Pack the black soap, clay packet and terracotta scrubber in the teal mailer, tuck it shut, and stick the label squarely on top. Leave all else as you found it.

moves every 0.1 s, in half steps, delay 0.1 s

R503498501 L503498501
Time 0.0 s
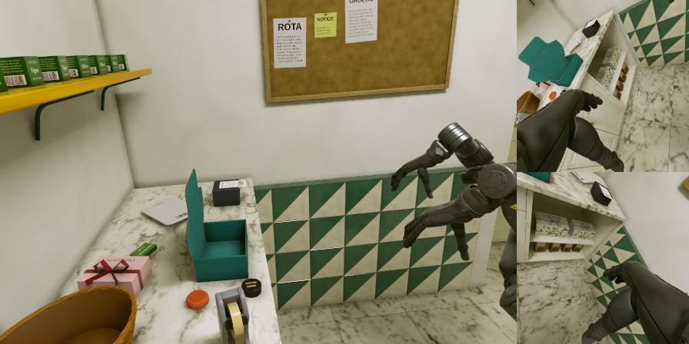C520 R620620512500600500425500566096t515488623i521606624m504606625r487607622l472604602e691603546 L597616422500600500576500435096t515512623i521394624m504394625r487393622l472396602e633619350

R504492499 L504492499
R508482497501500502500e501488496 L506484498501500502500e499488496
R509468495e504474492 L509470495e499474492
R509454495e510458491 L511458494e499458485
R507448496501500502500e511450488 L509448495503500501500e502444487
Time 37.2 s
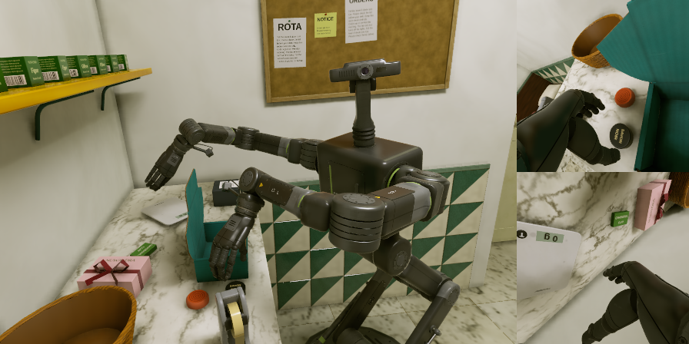C520 R399603547433550555477556421096t515488623i521606624m504606625r487607622l472604602e481585595 L472628433501600500569500573073t515497624i521409625m504409625r487409622l472407608e540578390

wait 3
R502498499
hold
R503500501
hold
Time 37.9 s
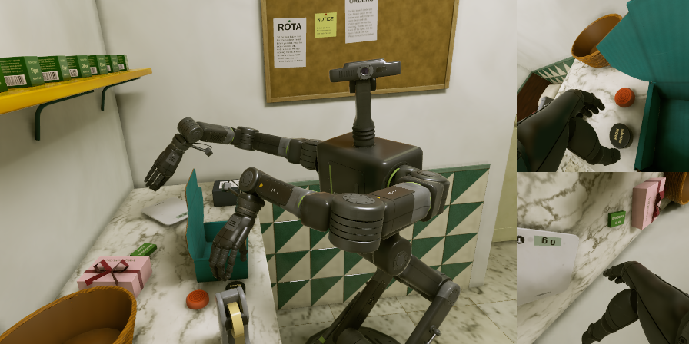C520 R400603546435552555476555420096t515488623i521606624m504606625r487607622l472604602e481585595 L472628433501600500569500573073t515497624i521409625m504409625r487409622l472407608e540579390

hold
hold
L506528498
L508558497
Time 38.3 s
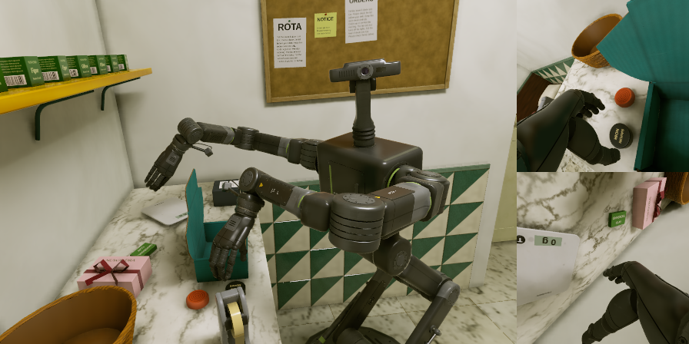C520 R400604547435552555476555420096t515488623i521606624m504606625r487607622l472604602e481585595 L472628433501600500569500573073t515497624i521409625m504409625r487409622l472407608e540579390

L508580497
R501496497 L506576498
L504564499e497530499
L504546499
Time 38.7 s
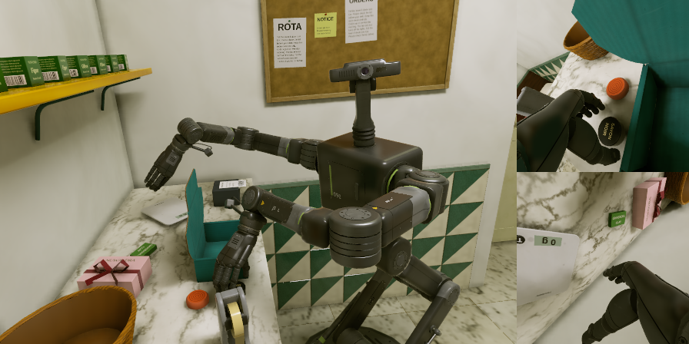C520 R399604546435552555476555420096t515488623i521606624m504606625r487607622l472604602e481585595 L473643433501600500568500573073t515497624i521409625m504409625r487409622l472407608e540586390

L502524499
hold
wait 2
Lt500495500i500505500m500505500r500505500l500508501
hold
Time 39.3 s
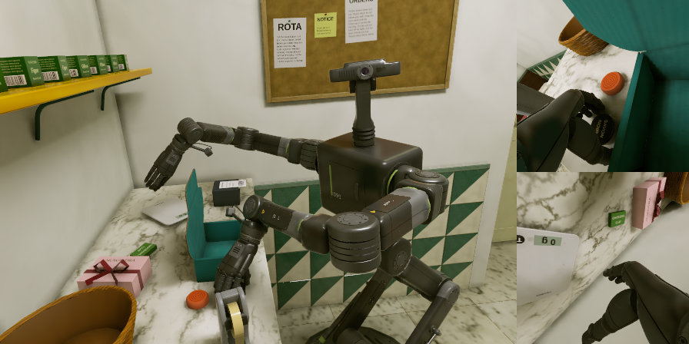C520 R399604546435552555476555420096t515488623i521606624m504606625r487607622l472604602e481585595 L473647433501600500569500573073t515497624i521409625m504409625r487409622l472408608e539589390

Li500505500m500505500r500505500l500507501
Lt500496500i500505500m500505500r500505500l500506500
Lt500496500i500505500m500505500r500505500l500506500
Lt500496500i500505500m500505500r500505500
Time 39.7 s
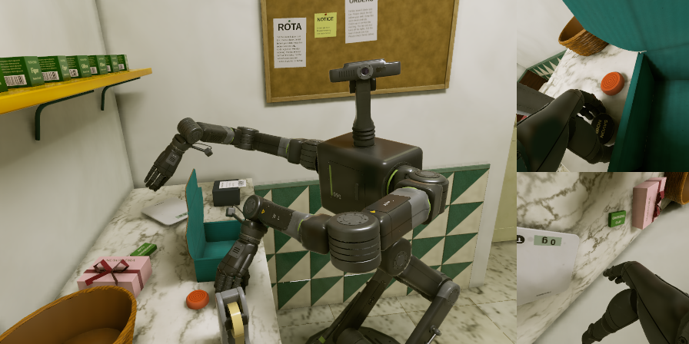C520 R399604546435552555476555420096t515488623i521606624m504606625r487607622l472604602e481585595 L473647433501600500569500573061t515492624i521416625m504416625r487416622l472418609e539589390

Lt500496500i500505500m500505500r500505500l500505500
Lt500496500i500505500m500505500r500505500l500505500
Lt500496500i500505500m500505500r500505500l500505500
Lt500496500i500505500m500505500r500505500l500505500
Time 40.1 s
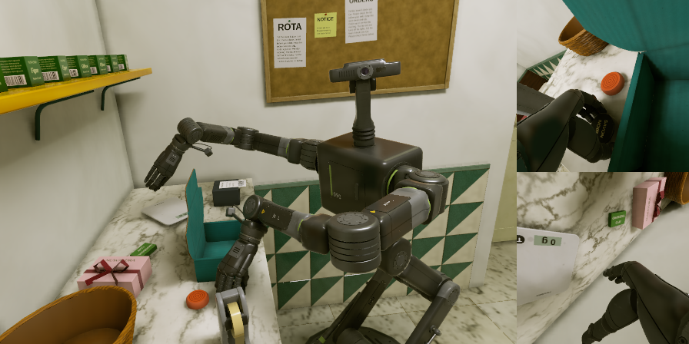C520 R399604546435552555476555420096t515488623i521606624m504606625r487607622l472604602e481585595 L473647433501600500569500573050t515487624i521422625m504422625r488422622l472425609e539589390

Lt499500500i500505500m500505500r500505500l500505500
Lt500498500i500501500m500501500r500505500l500501500
Lt500491499i500503499m500501499l500499500
Lt501484498i500504499m500501499
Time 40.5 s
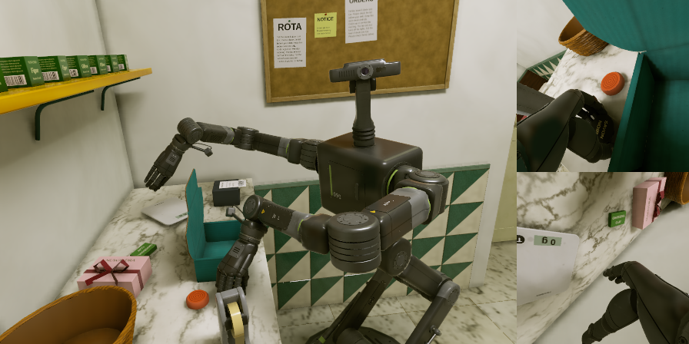C520 R399604546435552555476555420096t515488623i521606624m504606625r487607622l472604602e481585595 L473647433501600500569500573048t515488625i521425626m504425626r488428622l472429609e539589390

L504490499t501484498i500507499m500503499
L504472499t501485498i500509499m500506499r500501500
L502446499i499510499m500507499r500502500l500501500
L502420499
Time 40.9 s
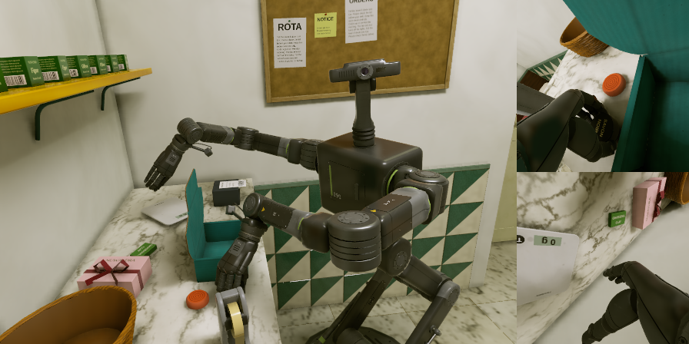C520 R399604546435552555476555420096t515488623i521606624m504606625r487607622l472604602e481585595 L473645433501600500569500573045t515484624i521424625m504424625r488429622l472428609e540588390

L501398502501504502500e508446499
L502384506500512500500e511438501
L499392528500520500500e502442512
L492424566500524500500e480458534
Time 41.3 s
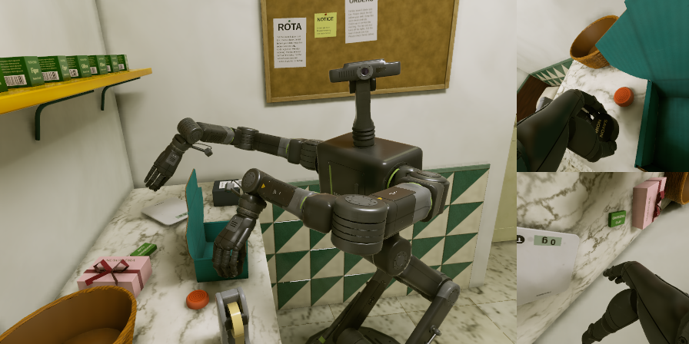C520 R399604546435552555476555420096t515488623i521606624m504606625r487607622l472604602e481585595 L473626434500600500572500570045t515484624i521425626m504424626r488431622l472429609e541579389

L484462600500524500500
L480494618500522500500
L477506623500522500500
L480514625500520500500e446504585
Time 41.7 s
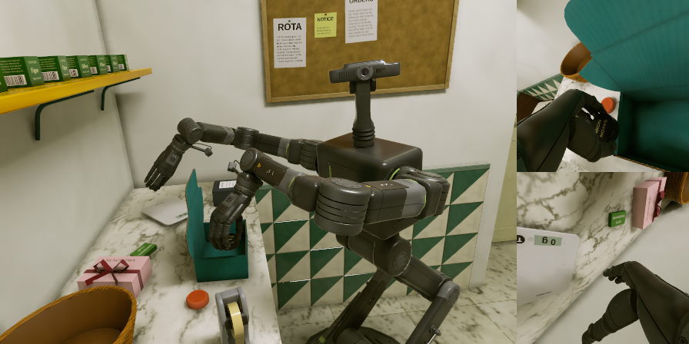C520 R399604547435552555476555420096t515488623i521606624m504606625r487607622l472604602e481586595 L469619452500600499581500558045t515484624i521425626m504424626r488431622l472429609e535573398

L481514622501520502500e451504588
L481512622501520502500e456506590
L483512613501518502500e463510586
L485508595500516500500e473504576
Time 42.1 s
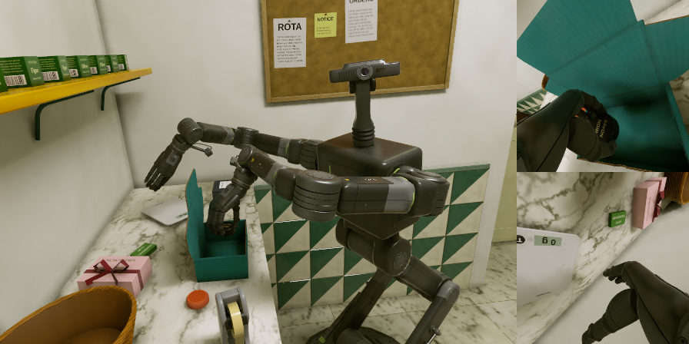C520 R399604546435552555476555420096t515488623i521606624m504606625r487607622l472604602e481586595 L465623475500600499589500547045t515484624i521425626m504424626r488431622l472429609e525574415

L492506564500510500500
L497502530
L502496506503502501500
hold
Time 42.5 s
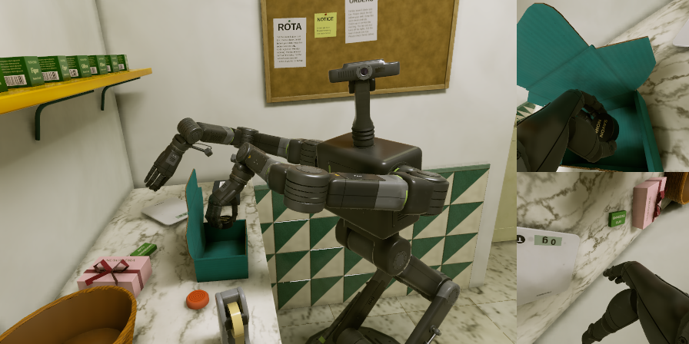C520 R399604547435552555476555420096t515488623i521606624m504606625r487607622l472604602e481585594 L463624487501600499591500541045t515484624i521425626m504424626r488431622l472429609e521575426

hold
L504524499
L504550499
L504574499500498500500
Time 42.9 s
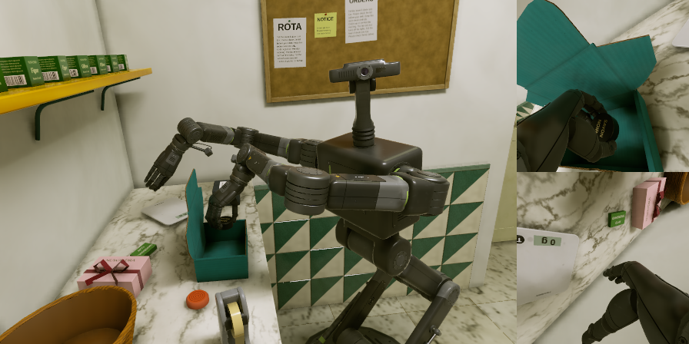C520 R399603546435552555476555420096t515488623i521606624m504606625r487607622l472604602e481585594 L463626486500600500591500541045t515484624i521425626m504424626r488431622l472429609e521576425

L501574497e492554503
L504572499e492564503
L504566499e494572502
L504552499e497562503
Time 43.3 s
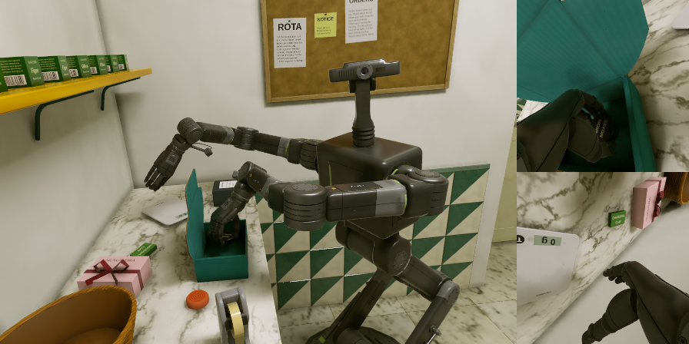C520 R399604546435552555476555420096t515488623i521606624m504606625r487607622l472604602e481585595 L463640486500600500591500542045t515484624i521425626m504424626r488431622l472429609e520585424

L502534499e499546504
L502516499
L504506499
hold
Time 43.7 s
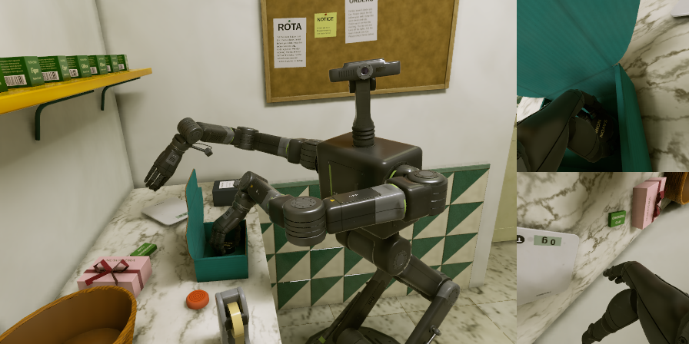C520 R399604546435552555476555420096t515488623i521606624m504606625r487607622l472604602e481585595 L463647486500600500591500542045t515484624i521425626m504424626r488431622l472429609e520595424

hold
hold
R500504481494504494500t500501500r500496500l500498501 L502498499t500493499i500505499m500503499
R498512463485506488500t500505502i500497501m500498500 L502494499t500499500i500500501m500501500
R495518441477510482500t500502501i500498501r500498500l500499501 L502486499t500501500i500499500m500499500r500499500l500499500
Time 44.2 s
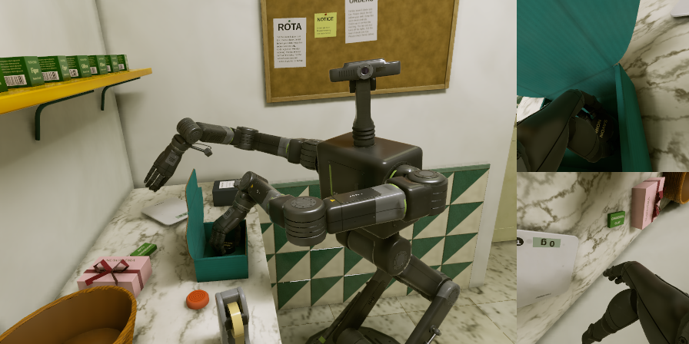C520 R399604545437555555476553419096t515489623i521606624m504606625r488604622l472603603e481585594 L463647486500600500591500542046t515485624i521425626m504424625r488431622l472429609e520595424

R496522430472512480500t500505501m500499500r500499500l500499501 L504474499t500501500i500498500m500498500r500498500l500498500
R496524425472512478500t500501500i500499500m500498500 L504454499t500502500i500498499m500497500r500497500l500497500
R495526426471512476500i500499500m500498500 L504434499t500502500i500497500m500497500r500496500l500496500
R495526426471512476500t500498500 L502410499t500507500i500491500m500492500r500487500l500487500e501436504
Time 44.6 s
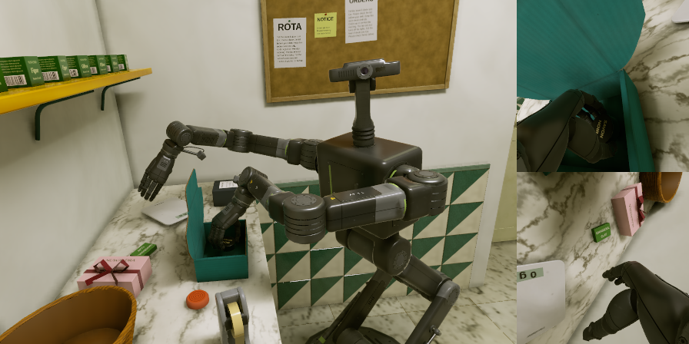C520 R398610532449572548477542412095t515493624i521601626m504604625r488603622l472602604e475585586 L463641486500600500591500542050t515487624i521422626m504421626r488429622l472426609e520593424

R493526427469514476500 L503396491t500511500i500487500m500488500r500485501l501484500e506414500
R495526426469514476500 L508414460500502500500t500512500i500487500m500487500r500483501l501485498
R493526429470512478500 L512448420500504500500r500487500
R495528426471512476500 L514482390500504500500r500492499l500495498
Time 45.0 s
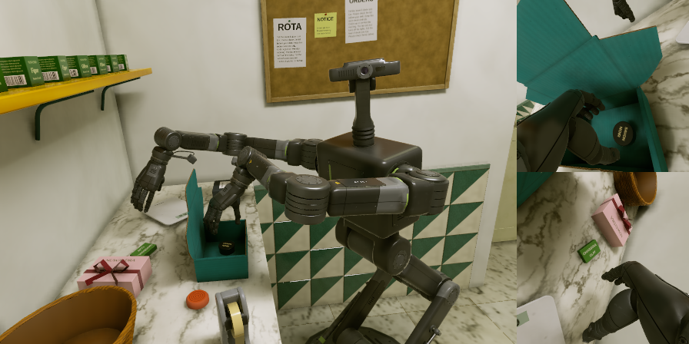C520 R397616518466587536474528408094t515491624i521598627m504603625r488603622l472602604e470586576 L464625482500600500591500541075t515498625i521408626m503409626r487411623l473409608e521580423

R492528425472512478500 L514494382500504500500l500498500
R493528427471514476500 L516502381500504500500e550508403
R493530429469514476500e487516454 L516502383500506500500l500500501
R494528430469514476500 L518502381l500498499e561520410
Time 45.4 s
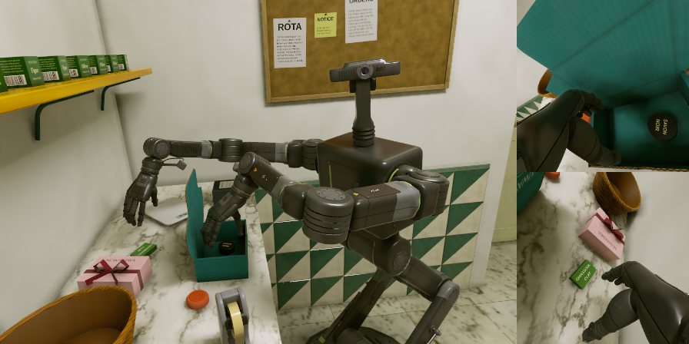C520 R396622503483596521470515406094t515491624i521598627m504603625r488603622l472602604e466589567 L466624460500600500592500538079t515501624i521407626m503406626r487406622l473406607e529581404

R495528432470512478500 L516502381500504500500
R495524441475510483500 L516504381500504500500
R498518454481508487500 L512504382500506500500
R498508475489504493500 L495504390500506500500
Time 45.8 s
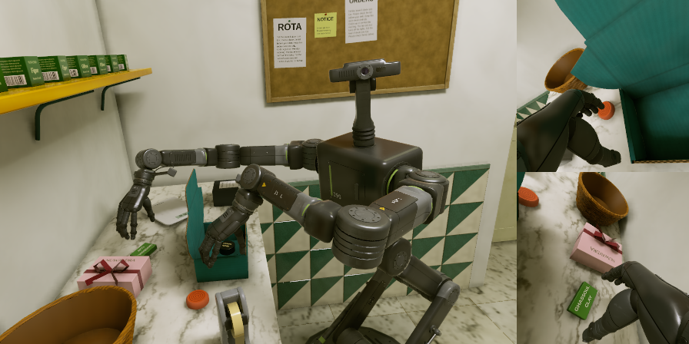C520 R395628490498600504464502407094t515491624i521598627m504603625r488603622l472602604e464592558 L468625438500600500593500535079t515501624i521407626m503406626r487406622l473407608e542584388

R501500491 L469508407500506500500
L436510452500506500500e487506511
R503498501500500500500 L410512496
L412510527498504501500
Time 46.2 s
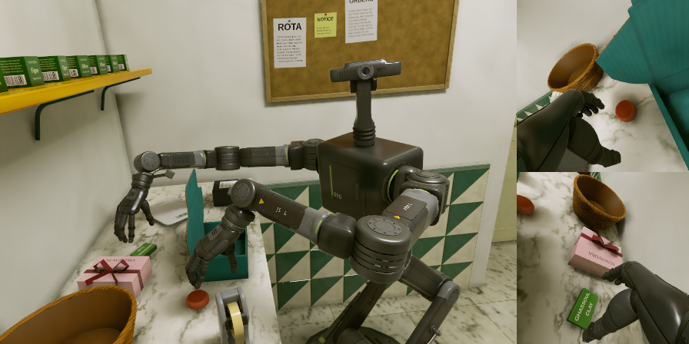C520 R395629488500600500463500407094t515491624i521598627m504603625r488603622l472602604e463593555 L461627423501600500595499532079t515501624i521407626m503406626r487406622l473407608e548587382

L428510530
L460504519
hold
L502498499501500502500
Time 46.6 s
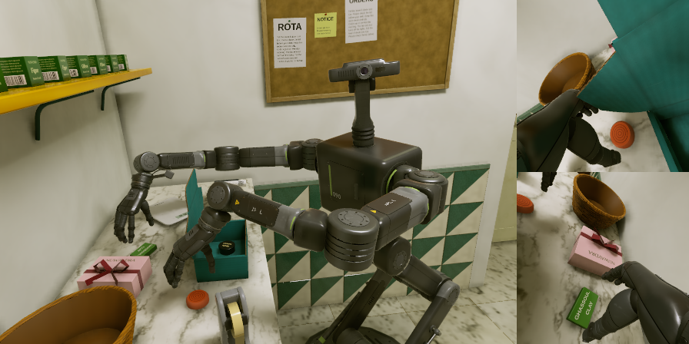C520 R394629488500600500463500407094t515491624i521598627m504603625r488603622l472602604e463594555 L448629428501600499595499530079t515501624i521407626m503406626r487406622l473407608e538588391

hold
hold
R504528501
R506556500
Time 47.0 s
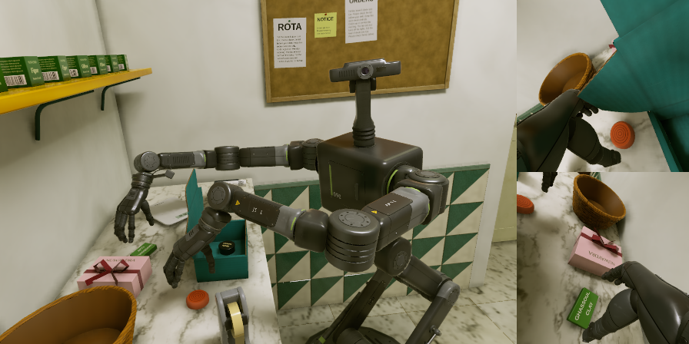C520 R395629488500600500463500407094t515491624i521598627m504603625r488603622l472602604e463593555 L448629427500600500595500530079t515501624i521407626m503406626r487406622l473407608e538588391

R507580502
R504574501
R503562501
R502544499 L504496499
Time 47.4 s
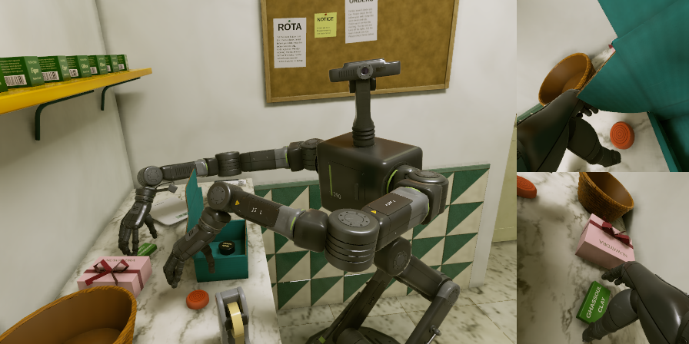C520 R395643488500600500463500407094t515491624i521598627m504603625r488603622l472602604e464600557 L448629428500600500595500530079t515501624i521407626m503406626r487406622l473407608e538588391

R504524499
R504508499
hold
hold
Rt500506500i500501499m500495500r500495500l500497501
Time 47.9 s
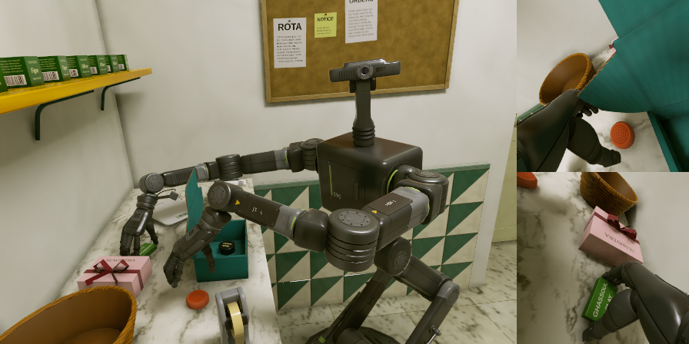C520 R395648488500600500463500407094t515491624i521598627m504603625r488603622l472602604e464603557 L448629427500600500595500530079t515501624i521407626m503406626r487406622l473407608e538588391

Ri500501499
Rt500505500i500502499m500495500r500495500l500499501
Rt500505500m500495500r500495500
Rt500506500m500495500r500495500l500496502
Ri500504498m500495500r500495500l500499500
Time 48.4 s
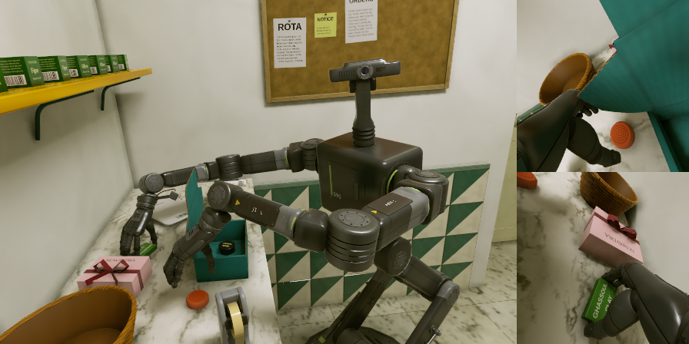C520 R395648488500600500463500407084t515498624i521596627m504598625r488596622l472600605e464603557 L448629427500600500595500530079t515501624i521407626m503406626r487406622l473407608e538588391

Rt500505500i500508498m500495500r500495500l500499501
Rt499500500m500495500r500495500l500498501
Rm500495500r499500500l501492503
Rt499499500m500495500r500501500l501500500
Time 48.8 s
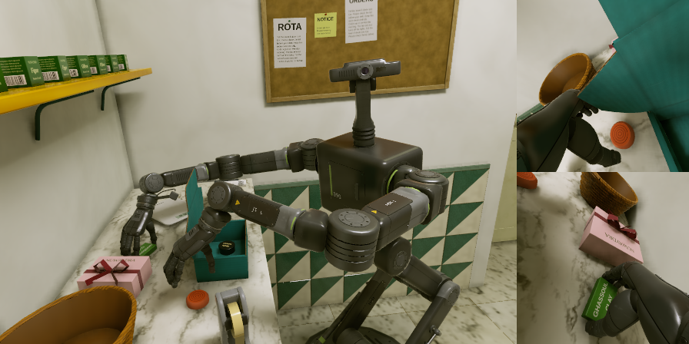C520 R395648488500600500463500407080t516502624i521601626m504593625r488591622l472597606e464603557 L448629428500600500595500530079t515501624i521407626m503406626r487406622l473407608e538588391

Rm500495500r500501500l500499501
Rt500502500m500499500
Rt500507501i500498501
Rt501512500i500495501m500498500r500499500
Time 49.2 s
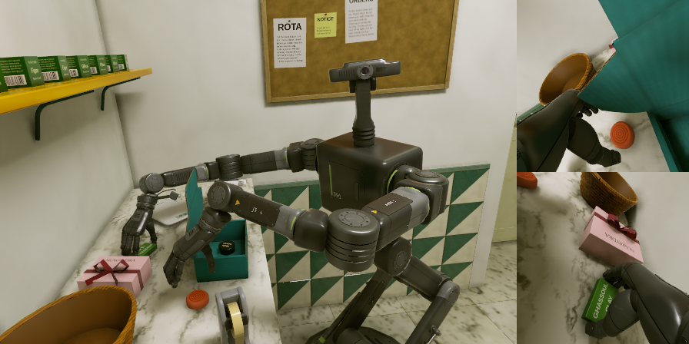C520 R395648488500600500463500407082t515501624i521603625m504591625r487592622l472594607e464603557 L448629428500600500595500530079t515501624i521407626m503406626r487406622l473407608e538588391

Rt500513501i500494502m500497501
Rm500495500
R504488499t499510500i500497501m500492500r500498500l500499500
R504474499l500499500
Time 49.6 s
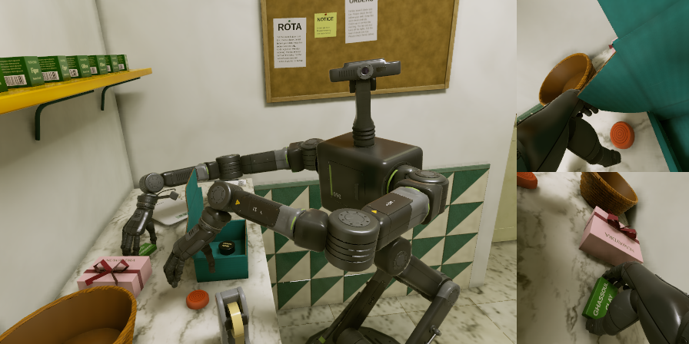C520 R395648489500600500463500407075t516505625i521598627m504592625r487592622l472592608e464603557 L448629428500600500595500530079t515501624i521407626m503406626r487406622l473407608e538588391

R504448501r501497500l500501500
R507420502500502500500e497460503
R518398509503510501500
R532388519507524502500
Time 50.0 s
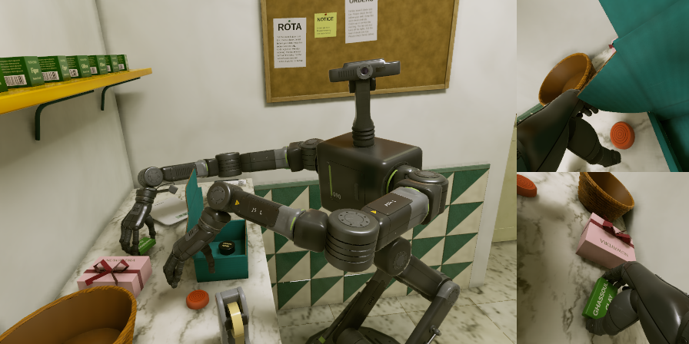C520 R395640489500600500462500407074t516505625i521596627m504592625r488592621l473590609e464599558 L448629427500600500595500530079t515501624i521407626m503406626r487406622l473407608e538588391

R545388529511534503500
R554388535511538503500
R561394537509536501500
R566398539506536500500t498510500m501493500r500497500e520452548
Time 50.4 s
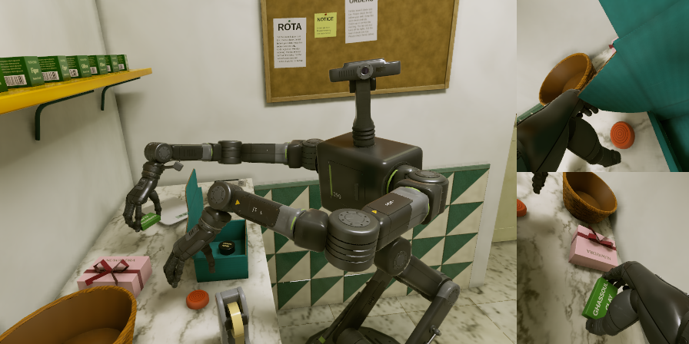C520 R402620494499600506446505416074t516505625i521596627m504592625r488592621l473591609e466589567 L448629428500600500595500530079t515501624i521407626m503406626r487406622l473407608e538588391

R573404541506534498500
R579408541503534497500
R586416543501532496500
R592424543498532494500
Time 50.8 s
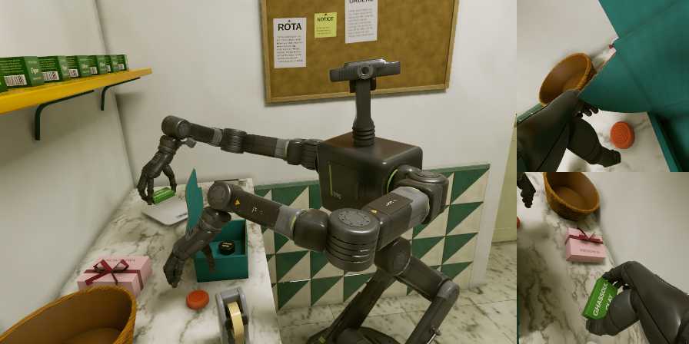C520 R415602502501600509428507431074t516505625i521596627m504592625r488592621l473591609e470581576 L448629428500600500595500530079t515501624i521407626m503406626r487406622l473407608e538588391

R600434541496530493500
R607444538494530489500
R615460530492528488500e528484541
R620478519492528488500
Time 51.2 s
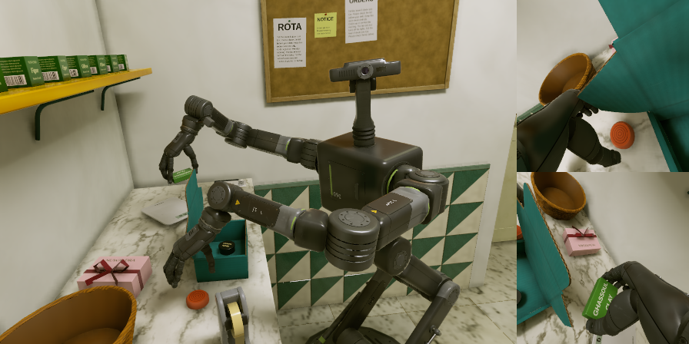C520 R433590510506600506416508447074t515505625i521596627m504592625r487592621l473591609e475578584 L448629428500600500595500530079t515501624i521407626m503406626r487406622l473407608e538588391

R620502500490528489500
R613526478491528490500
R596548454493526492500
R576564431496524495500
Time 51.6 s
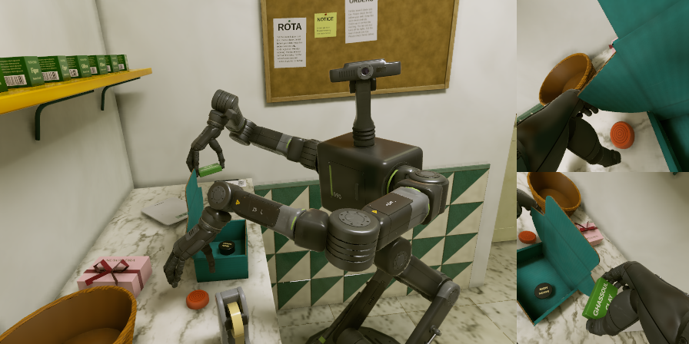C520 R455589511512599497408510463074t515505625i521596627m504592625r487592621l473591609e479577590 L449629428500600500595500530079t515501624i521407626m503406626r487406622l473407608e538588391

R554572415499522498500
R536574406503520503500
R523574402504520507500t497510500e453494395
R511574398505518509500e456492386
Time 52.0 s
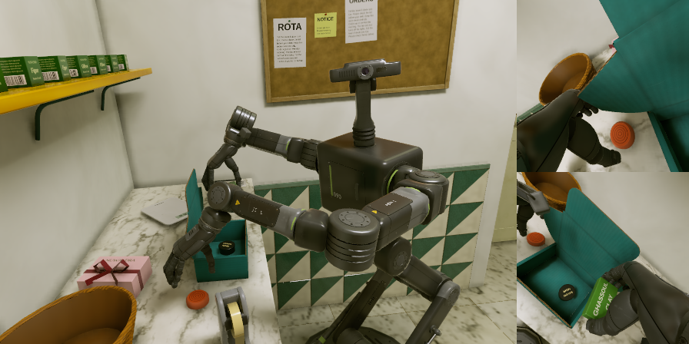C520 R466602496513599495403511477074t515505625i521596627m504592625r487592621l473591609e472576579 L448629427500600500595500530079t515501624i521407626m503406626r487406622l473407608e538588391

R502570396506518511500e464500377
R495568396506518513500e473492374
R492560406506516513500e485490383
R493550420506512511500e493494401
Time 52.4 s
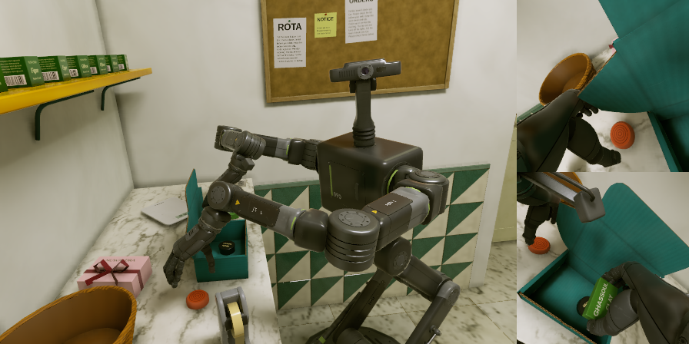C520 R466616477506600498401506489074t514505625i521596627m504592625r487592621l473591609e465575556 L448629427500600500595500530079t515501624i521407626m503406626r487406622l473407608e538588391

R495532447503508508500e497502434
R500516475t500510500
R500502494499502503500
hold
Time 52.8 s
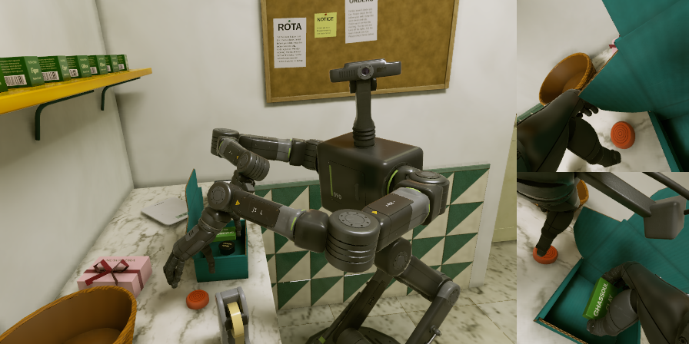C520 R464624466501600500400501495074t514505625i521596627m504592625r487592621l473591609e464574542 L449629427500600500595500530079t515501624i521407626m503406626r487406622l473407608e538588391

hold
R503522501
R503550501
R503572503
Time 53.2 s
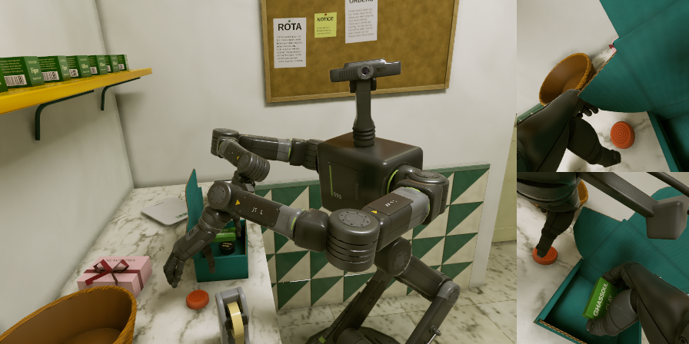C520 R464625466500600500400500495074t515505625i521596627m504592625r487592621l473591609e464575542 L449629427500600500595500530079t515501624i521407626m503406626r487406622l473407608e538588391

R503576501
R503572501e497536491
R503566501e497530492
R503550501
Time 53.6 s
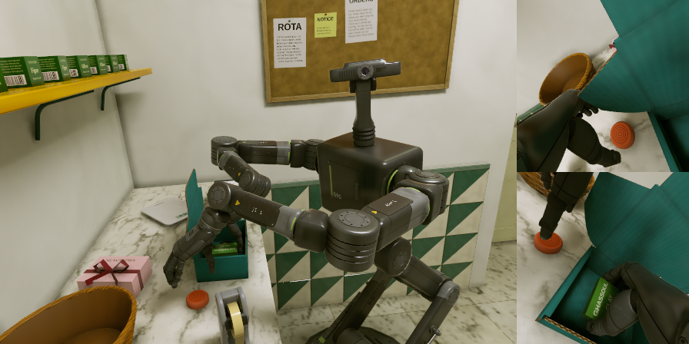C520 R464639466500600500400500495074t515505625i521596627m504591625r487592621l473591609e463583541 L448629427500600500595500530079t515501624i521407626m503406626r487406622l473407608e538588391

R503536501
R503518501
hold
hold
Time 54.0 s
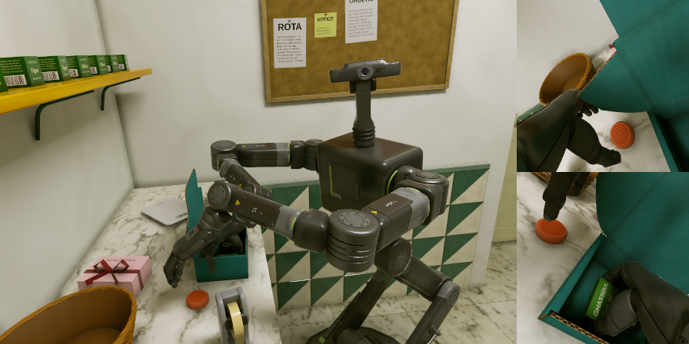C520 R464647466500600500400500495074t515505625i521596627m504591625r487592621l473591609e463587540 L449629427500600500595500530079t515501624i521407626m503406626r487406622l473407608e538588391

R502500499
hold
Rt500505500m500496500r500498500
R502496499t499500500m500499500r500500501l500501500 L503496501500502500500
R503490501t500499500i500501500m500501500r500501500
R503480501t500499500i500502499m500502500r500502500l500502499
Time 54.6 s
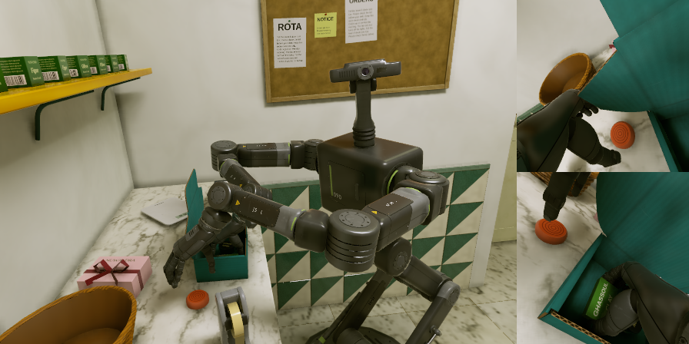C520 R464647466500600500400500495075t515504625i521596627m504592625r487592622l473591608e463587540 L449629427500600500595500530079t515501624i521407626m503406626r487406622l473407608e538588391

R502462499
R502440499i500501500
R502416499l500499500
R503394501l500501500e509442503
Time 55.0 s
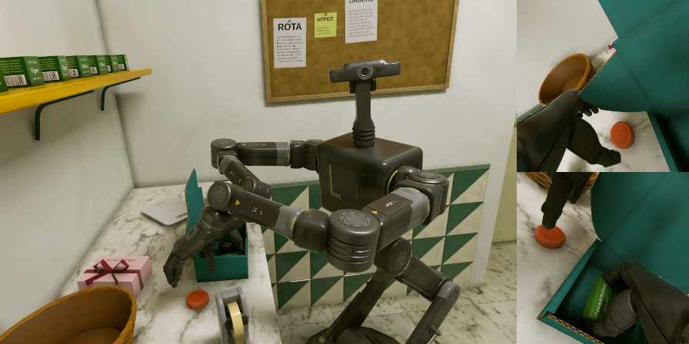C520 R464641466500600500400500495077t515502624i520595627m504593625r487593622l473593608e463584541 L449629428500600500596500529079t515501624i521407626m503406626r487406622l473407608e538588391

R506384511501494502500t500496500i500503499m500503500r500504500l500504499
R513382525499484504500t500495500i500503499r500503500l500505498
R518388542498472507500
R521388552496466508500
